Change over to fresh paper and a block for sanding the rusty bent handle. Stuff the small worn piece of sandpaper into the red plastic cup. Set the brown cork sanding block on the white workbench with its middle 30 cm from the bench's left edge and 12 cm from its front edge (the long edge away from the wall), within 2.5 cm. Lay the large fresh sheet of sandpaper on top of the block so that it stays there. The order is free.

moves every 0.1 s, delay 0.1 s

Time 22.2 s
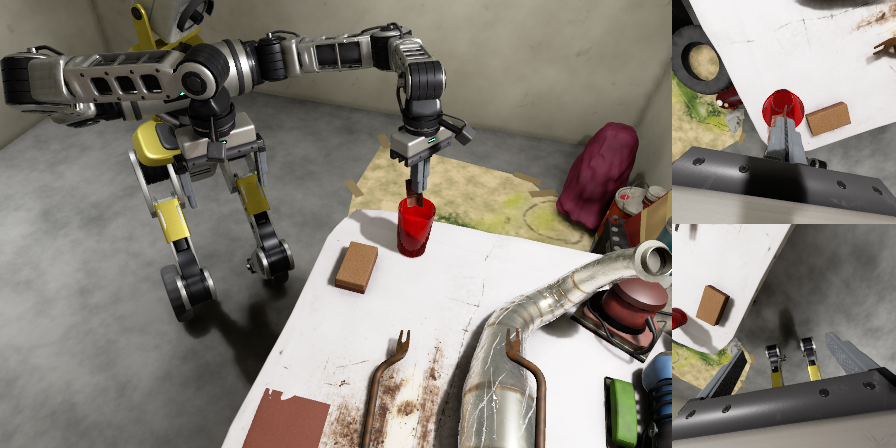C544 R454633406500600500411500455110e384590421 L539652431507599492422500438002e529615505

hold
L500500500
L500502500
L500509500
L500517500
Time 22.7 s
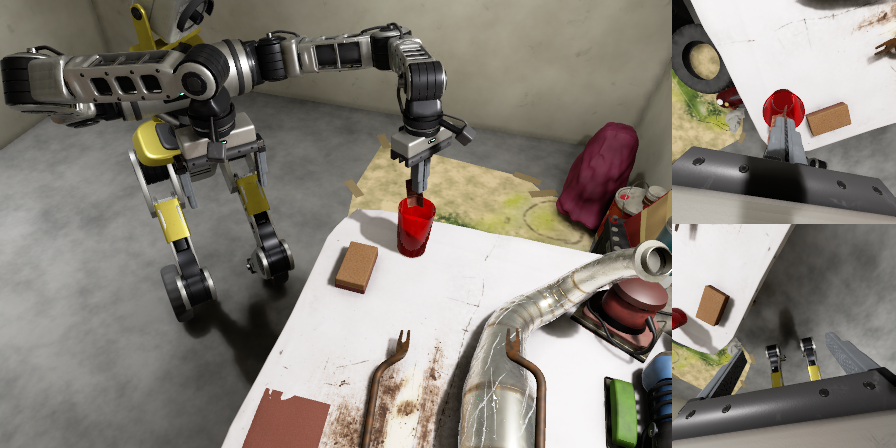C544 R454633406500600500411500455110e384590421 L539653431507599492422500438002e530616505

L500523499
L500526499
L500526500
L500526500
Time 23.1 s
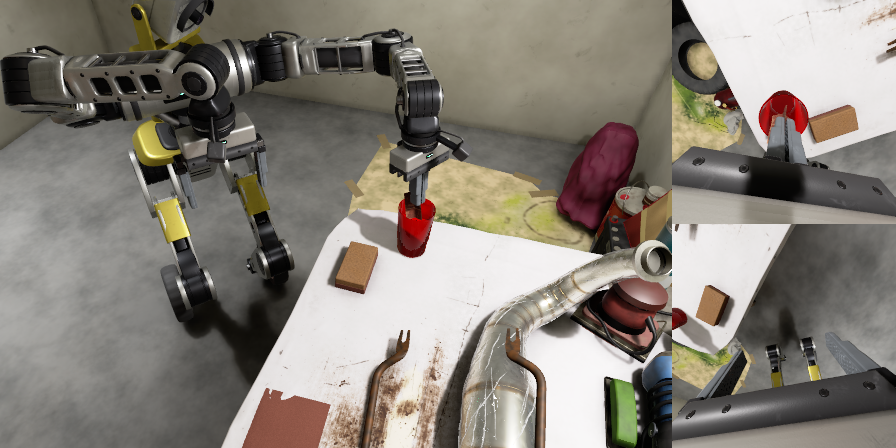C544 R454633406500600500411500455110e384590421 L539663431507599492422500438002e531620506

L500525500
L500524500
L500520500
L500515500499500500517
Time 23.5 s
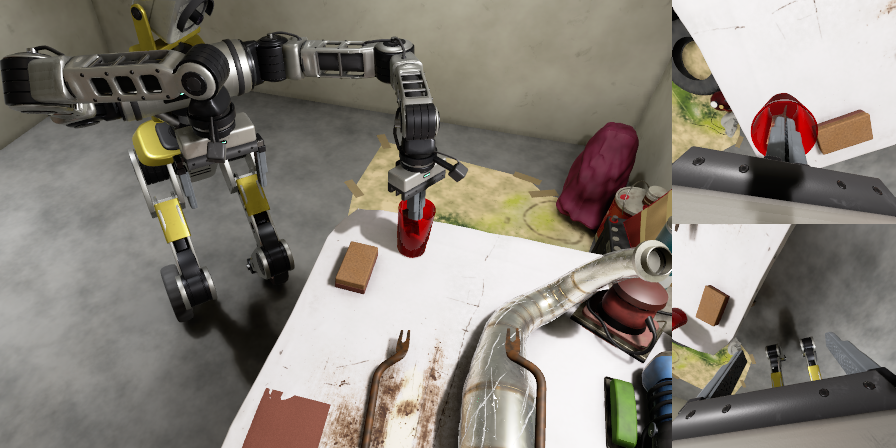C544 R454633406500600500411500455110e384590421 L539674431506599492422500438002e532624507

L500508500
L500503500500500500500
hold
L500500500
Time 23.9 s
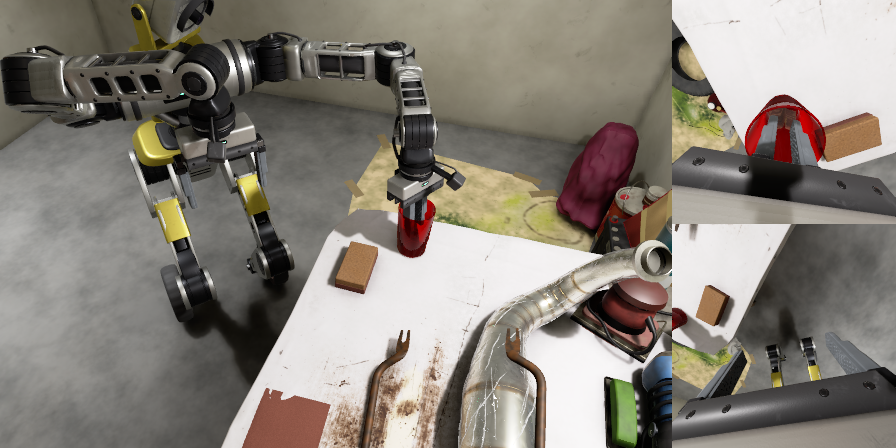C544 R454633406500600500411500455110e384590421 L539677431507599491422500438019e532625507

hold
hold
L500491500
L500480500
L500469500
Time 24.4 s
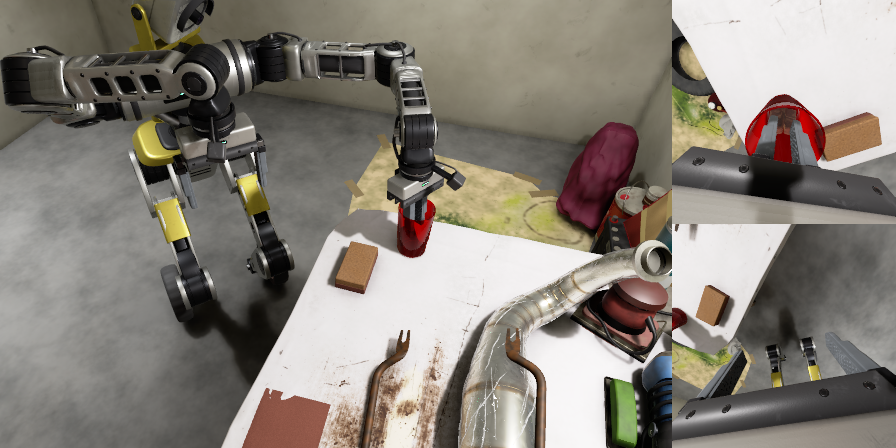C544 R454633406500600500411500455110e384590421 L539674431506599491422500438019e532624507

L500462500
L497463499500503500500
L493470497500507500500
L489482494499511500500
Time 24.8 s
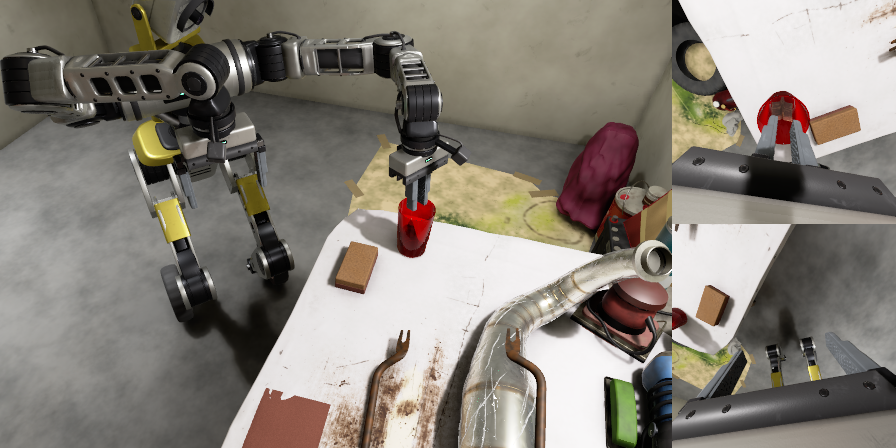C544 R454633406500600500411500455110e384590421 L539659430506599491420500440019e530618506

L485492491498515500500
L483498491498517499500
L483501492498518499540
L483502492498518500540
